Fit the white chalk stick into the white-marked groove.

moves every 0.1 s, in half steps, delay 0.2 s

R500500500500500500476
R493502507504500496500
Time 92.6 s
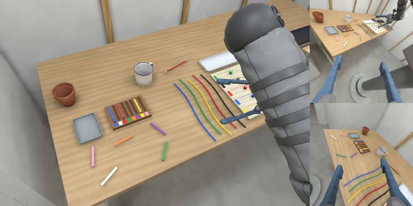C553 R561647361419554523496456590124e549560335 L461637236545554571589478460124e456651126

R484506520510500490500
R470512541521498481500
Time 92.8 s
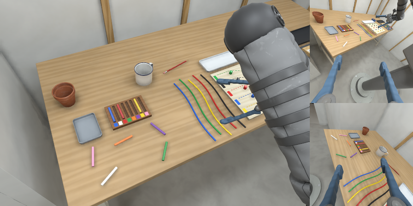C553 R561647361419554523496456590124e549560335 L461637236545554571589478460124e456651126

R455520560532496472500
R441528579548490463500
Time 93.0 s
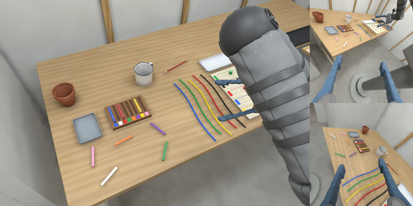C553 R560648363421556524494454589101e547561334 L461637236545554571589478460124e456651126

R428538592565482454500e347644412
R421544593579472448500e361664403
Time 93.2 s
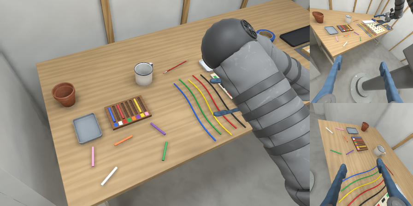C553 R556650368426560528489447584100e538566331 L461637236545555571589478460124e456651126

R424548588587462447500e388668404
R431546577589454449500e421654418
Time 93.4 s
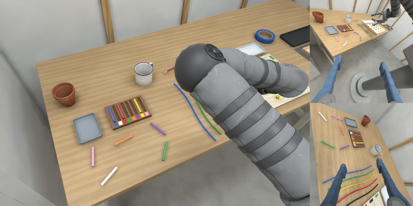C553 R551653376432565536476435572100e526576325 L461638236545555571589478460124e456651126

R439544569589448452500
R447540557586444452500
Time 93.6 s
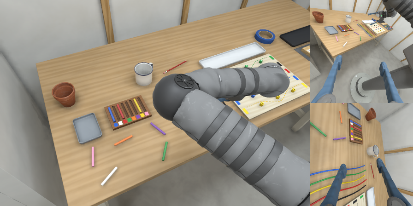C553 R545656383438565544458426552100e516590318 L461638236545555571589478460124e456651126

R455536548586440452500
R459530538583436452500
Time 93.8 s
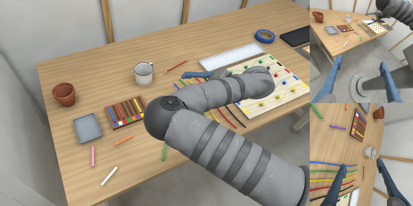C553 R540660389440563549441423526100e511601313 L461637236545555571589478460124e455651126

R464526530580432452500
R465522520579430450500
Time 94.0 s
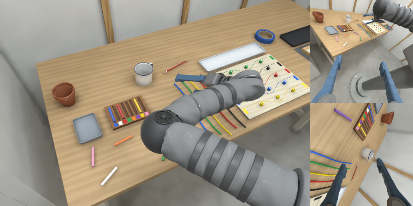C553 R536663393440559553429430497100e509610309 L461637236545554571589478460124e456651126

R465518508576430451500
R463514496573428451500e520602472
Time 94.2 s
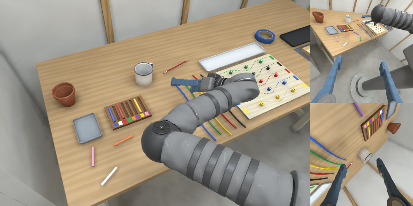C553 R533665395437556554423444469100e510618307 L461637236545554571589478460124e456651126

R463510484570428451500
R461508475569426449500
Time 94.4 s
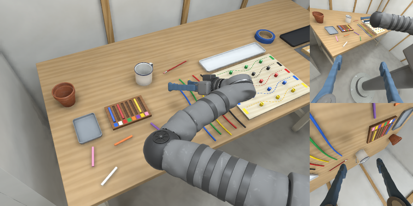C553 R530666396435555553425465444100e511626306 L461637236545554571589478460124e456651126

R456506465569426449500
R452504455569424449500
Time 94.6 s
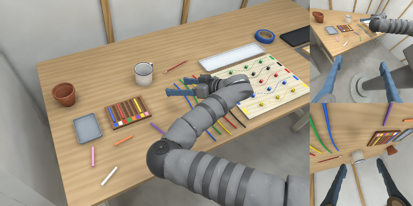C553 R527667395432555550435489425100e513634303 L461637236545554571589478460124e456651126

R450504445567424448500
R444504437567424448500e536588441
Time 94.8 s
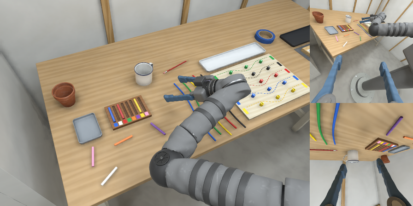C553 R524668392431556546453513413100e515642300 L461638236545554571589478460124e456651126

R441506429567424448500
R438506423566424450500
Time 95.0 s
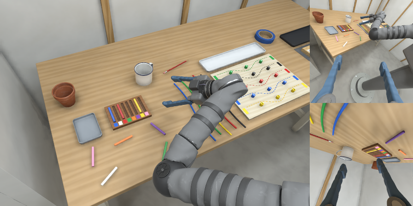C553 R519668388430559541476535410100e517649296 L461637236545554571589478460124e456651126

R433508416566424450500
R430510413566424450500e554578427
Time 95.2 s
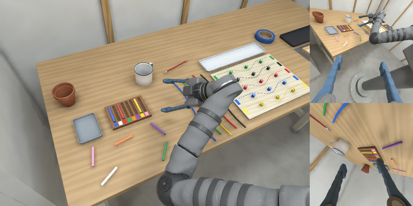C553 R514668382432562538502554416100e520656291 L461637236545554571589478460124e456651126

R427514408568424451500e583592435
R424518402568422451500e607600444
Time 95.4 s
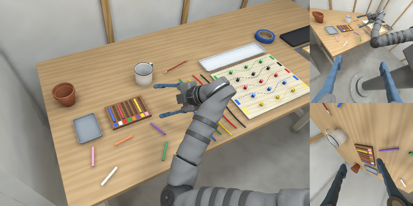C553 R509669375433566535528566430100e523662285 L461637236545554571589478460124e456651126

R421524397566422452500e607588449
R418528391568422454500e609576459
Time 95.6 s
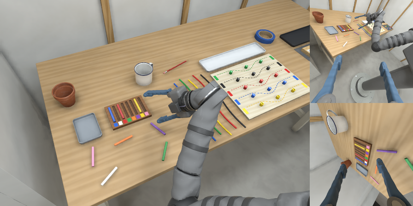C553 R503670368437569535551571452100e528669279 L461637236545554571589478460124e456651126

R417532387566422455500e612566473
R417538384566422458500e599554472
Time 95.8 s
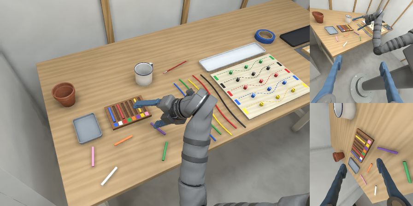C553 R496672360440572534569569478100e537677275 L461637236545554571589478460124e456651126

R417542384564424461500e579538465
R417544384562428462500e559526454
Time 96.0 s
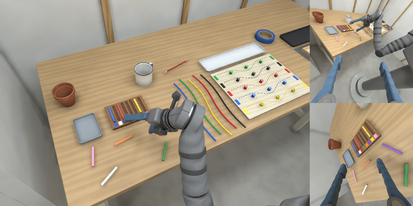C553 R489674351442574535580559507100e545682271 L461637236545554571589478460124e456651126

R418544385561432467500e561524472
R424544391556438470500e563522491
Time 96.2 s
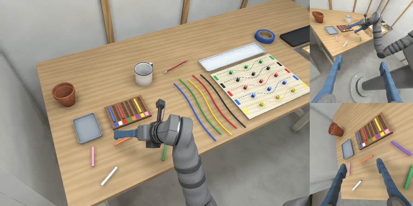C553 R482678341444574536582546534100e553686269 L461637236545554571589478460124e456651126

R436542399550446476500e555518497
R446538414540456480500
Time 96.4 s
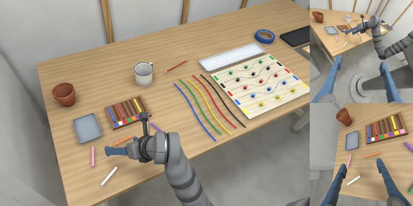C553 R475681332444574538578530556100e557688265 L461638236545554571589478460124e456651126

R458530431532464486500
R469522452522474491500
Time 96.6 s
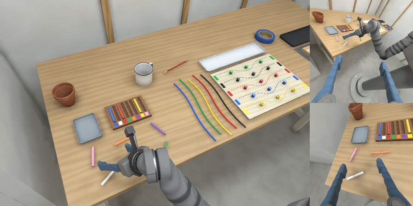C553 R470685324444573540570515570100e562690265 L461637236545554571589478460124e456651126

R480516468514482494500
R488508481508490497500
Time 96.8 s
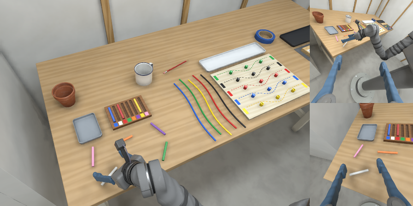C553 R466687318444572541563505577100e564690264 L461637236545554571589478460124e456651126

hold
hold
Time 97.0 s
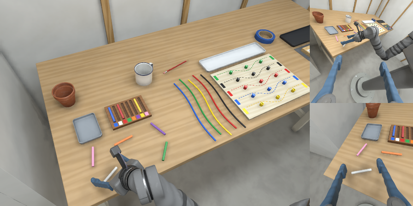C553 R465689316443571541559501580100e565691264 L461637236545554571589478460124e456651126

hold
R500504500
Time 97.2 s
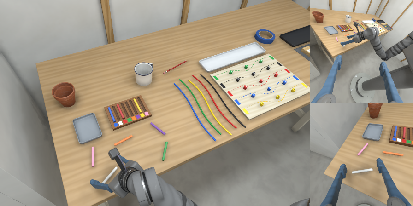C553 R464689315443571541558500581100e566691263 L461637236545554571589478460124e456651126

R499518499
R500532497500498500500
R500540497
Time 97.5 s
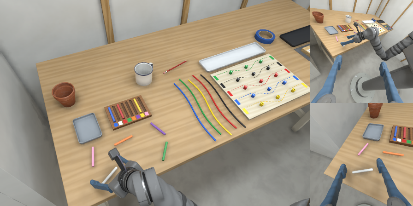C553 R464689315443571541558500581100e566691263 L461637236545554571589478460124e456651126

R500538497
R500530500
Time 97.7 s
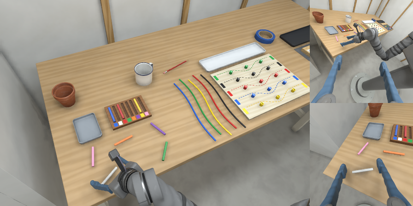C553 R464691315443571541558500581100e567691262 L461637236545554571589478460124e456651126

R500520500
R500510500
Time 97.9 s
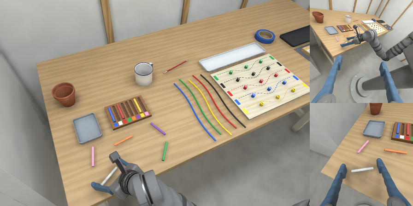C553 R464694315442571541558500582100e568691262 L461637236545554571589478460124e456651126

hold
hold
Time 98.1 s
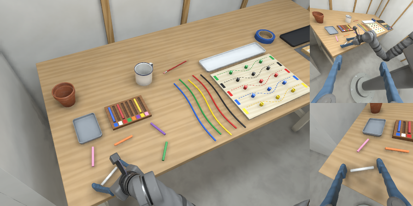C553 R464697315442571541558500582100e569692261 L461637236545554571589478460124e456651126

hold
R500500500500500500476
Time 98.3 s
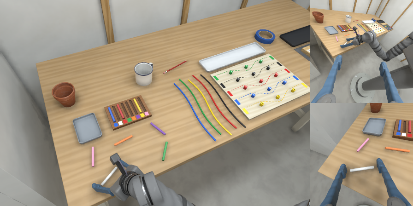C553 R464697315442571541558500582100e570692261 L461637236545554571589478460124e456651126

hold
hold
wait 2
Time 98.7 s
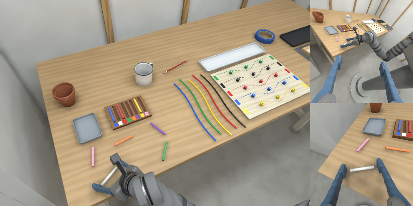C553 R464697315442571541558500582100e570692261 L461637236545554571589478460124e456651126

hold
hold
